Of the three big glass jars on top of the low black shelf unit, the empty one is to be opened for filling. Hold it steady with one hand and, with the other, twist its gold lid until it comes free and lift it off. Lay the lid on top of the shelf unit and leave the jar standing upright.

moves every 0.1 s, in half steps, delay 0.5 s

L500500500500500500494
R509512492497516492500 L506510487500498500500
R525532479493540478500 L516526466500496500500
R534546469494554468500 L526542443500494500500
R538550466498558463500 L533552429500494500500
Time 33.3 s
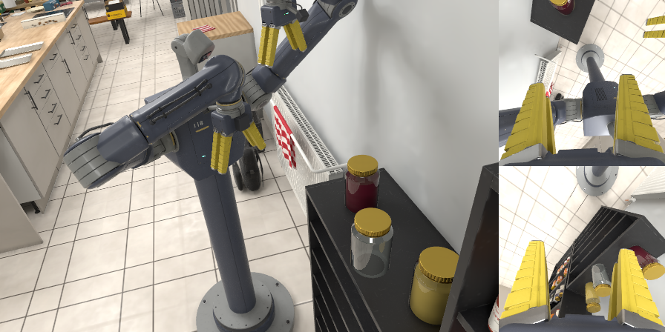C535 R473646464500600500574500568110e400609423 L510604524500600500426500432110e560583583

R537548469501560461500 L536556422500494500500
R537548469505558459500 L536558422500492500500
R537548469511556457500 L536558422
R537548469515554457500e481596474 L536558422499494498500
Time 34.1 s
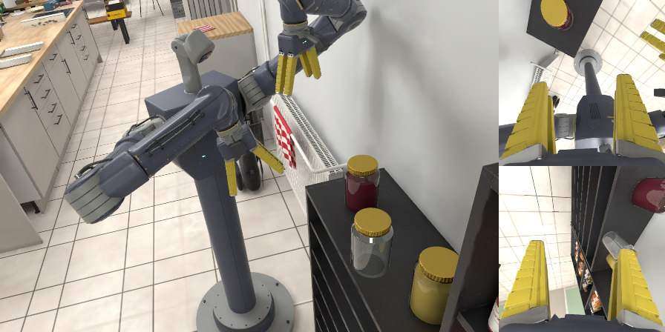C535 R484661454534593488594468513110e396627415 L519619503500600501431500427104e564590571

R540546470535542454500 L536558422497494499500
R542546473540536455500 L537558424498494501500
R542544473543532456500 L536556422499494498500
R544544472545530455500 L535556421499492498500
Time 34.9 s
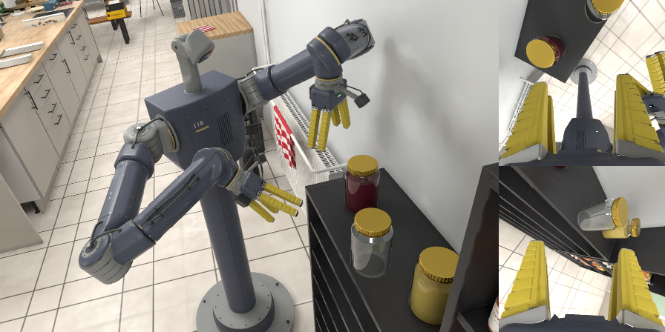C535 R501681442575564486543436437110e388672411 L535644470499600501438500421104e566606549

R554538480558510461500 L537558420499494498500
R554534480559506462500 L535558421497494499500
R557530485544504472500 L534552431497492499500
R562526489522502486500 L528540444499492498500
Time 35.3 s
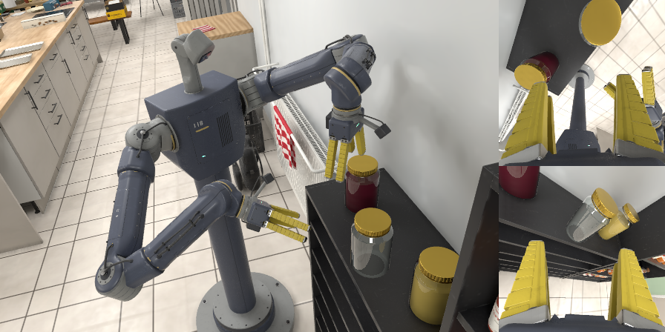C535 R511689436590544491512456411110e385700418 L542656453499600501442500418104e562613537

R549516495 L517524463
L506510484
hold
R501500502 L500498500
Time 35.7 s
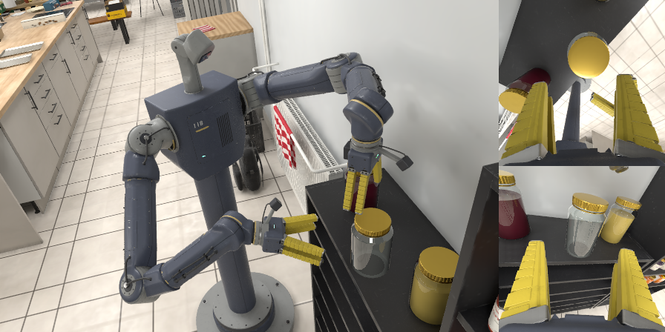C535 R522697432598521498499495400110e389726432 L550668437499600501446500416104e556621524

hold
R519504500
R545506500
R573512499
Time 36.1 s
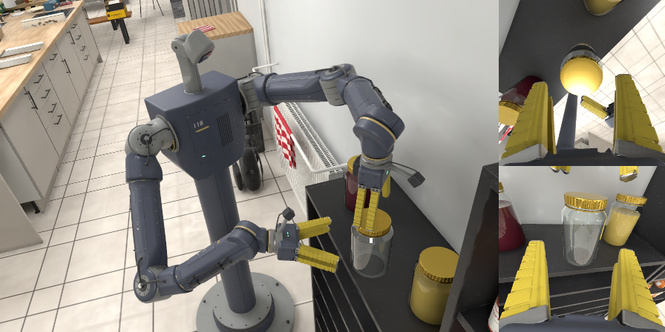C535 R530700431598518499499500400110e396732437 L553673431499600501449500414104e549626516

R589514498499500498500
R582514498
R564510500500502500460
R542508499500502500460
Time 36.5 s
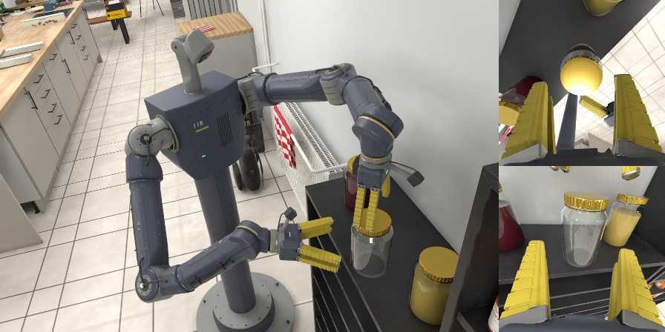C535 R532701431598518499499500400110e398732437 L553673431500600500449500414104e550626516

R529506501500500500460
R516504499
hold
R502500499500500500460
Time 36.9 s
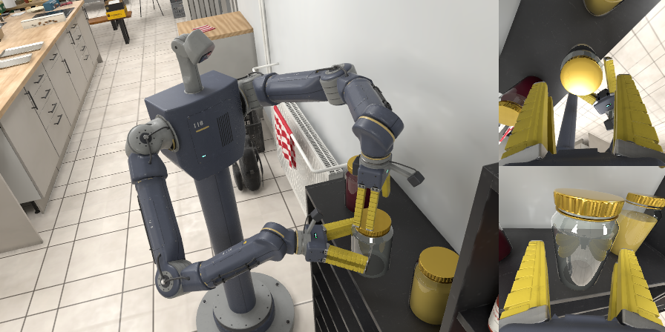C535 R549703431599517499499500400110e413731439 L553673431500600500449500414104e550626516

R499500498500500500490
R500500500500500500490
R500498500500502500490
hold
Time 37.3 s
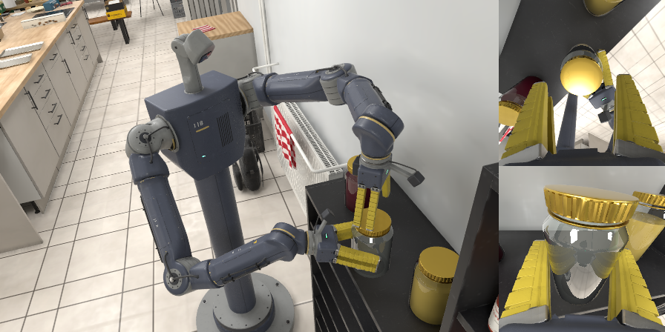C535 R555704431599517499499500400100e419731441 L553673431500600500449500414104e550626516

hold
hold
L500518500
L502536499e515528502
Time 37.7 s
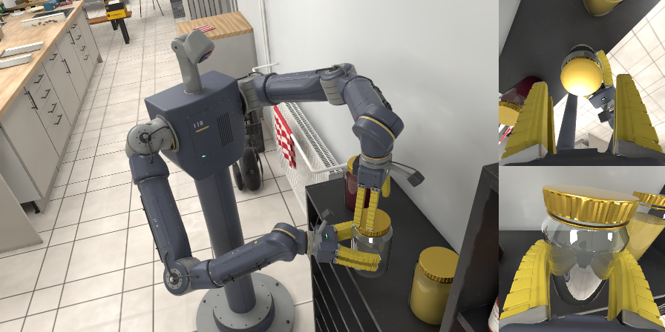C535 R555704431599517499499500400096e419731441 L553673431500600500449500414104e550626516

R500500500 L502540499
L499532498499500498460
L497524499497500499460
L500518500498500501460
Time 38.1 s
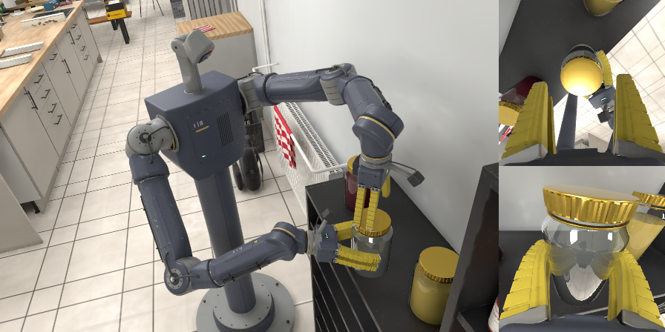C535 R555704431599517498498500400096e419731441 L553673431500600500449500414104e550626516

hold
hold
L500500500500500500460
L500500500500500500460
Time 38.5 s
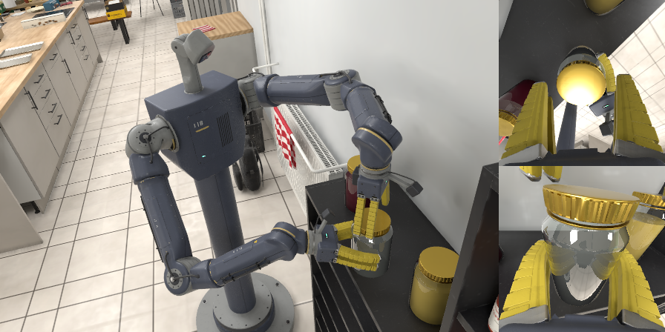C535 R555704431599517498498500400096e419731441 L553681431501600500449500414104e552631516

L500500500500500500490
L500500500500500500490
L500502500500500500490
hold
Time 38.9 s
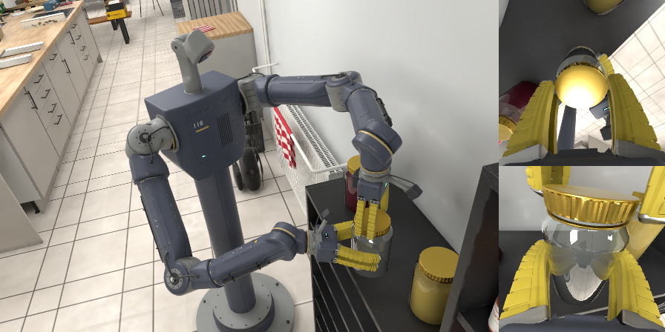C535 R555704431599517498498500400096e419731441 L553682431500600499449499414082e554632517

hold
hold
hold
hold
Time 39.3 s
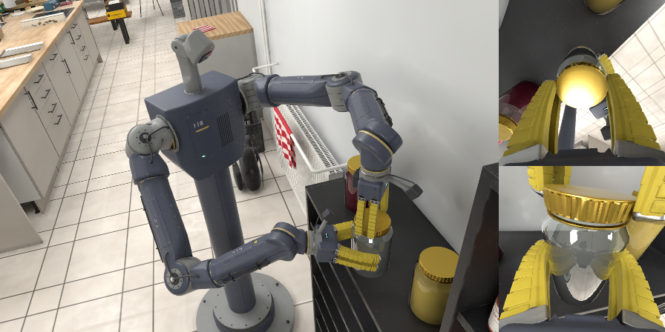C535 R555704431599517498498500400096e419731441 L553682431500600499449499414080e554632517

L500500500502478499500
L500500500502452499500
L499500498500418500500
L500500500500392500500
R502500499 L500500500500380500500e503518498
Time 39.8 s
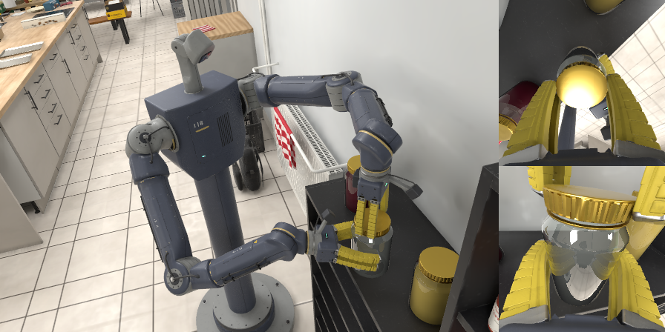C535 R555704431599517498498500400096e419731441 L553682431500600499449499414080e554632517

R502500499498504501500 L500502500500382500500
L500502500500386500500
L500500500500386500500
L497500499500386500500
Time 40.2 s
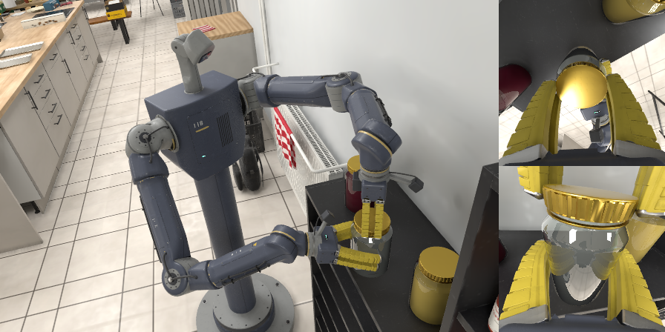C535 R555704431599516502502501400096e418730440 L553682431500600500485500401080e553633517

L497500499498386501500
L498500501498386501500e502520496
L500500500499386503500e502522496
L500502500499388503500e500520496
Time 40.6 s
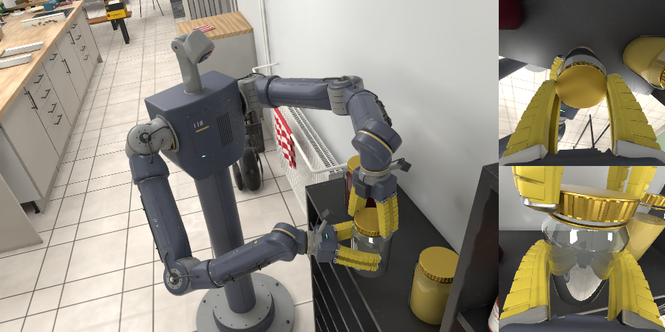C535 R555704431599517499499500400096e419731441 L553682431501600500565499424080e554636516

L497500499500386500500e500518496
L497500499500386500500
L497500499498386501500
L498500501498388501500
